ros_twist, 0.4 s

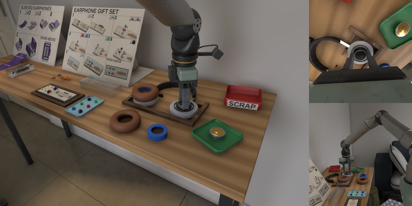R 524 -380 42, 0 0 -100, -80 -60 0, 38. Camera 29 -608 374, 70 48 -53, 53 -84 -6

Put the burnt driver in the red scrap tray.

twist: {linear: {x: 0.002, y: -0.002, z: 0.020}, angular: {x: -0.02, y: -0.02, z: 0.00}}
gripper: {position: 0.000}
